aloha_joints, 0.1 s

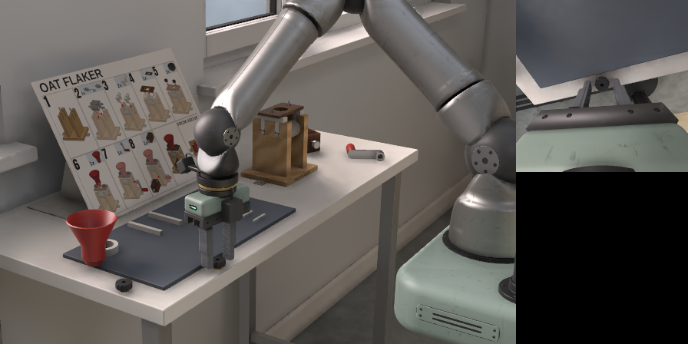R joints 10 46 55 114 -51 49 -96, 435 248 21, 0 0 -100, -17 -98 0, 40. Torso joints 514. Camera -352 1343 647, 51 -79 -33, -84 -55 1
[0.177, 0.802, 0.961, 1.988, -0.895, 0.850, -1.673, 0.36, 0.514]

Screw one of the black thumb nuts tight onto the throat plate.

[0.169, 0.810, 0.948, 1.989, -0.907, 0.839, -1.663, 0.36, 0.514]
